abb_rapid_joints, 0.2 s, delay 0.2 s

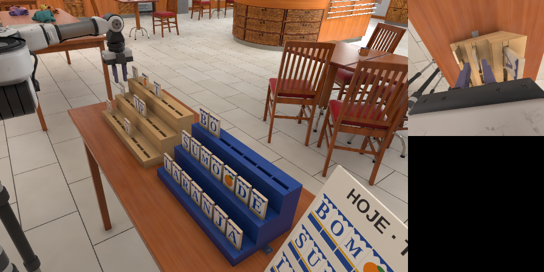R joints -91 93 86 88 87 94 93, 629 413 171, 0 0 -100, 100 0 0, 26. Torso joints 661. Base. Camera 269 -709 592, 49 69 -52, 82 -57 2
MoveAbsJ [-90.6,93.3,85.7,87.6,87.1,94.3,92.9], vmax, fine, tool0;
g_MoveTo 26.3;
Set_torso [660.8];
Set_base [0.0,0.0,0.0];

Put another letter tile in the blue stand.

MoveAbsJ [-90.8,90.7,88.3,88.3,89.5,91.5,92.7], vmax, fine, tool0;
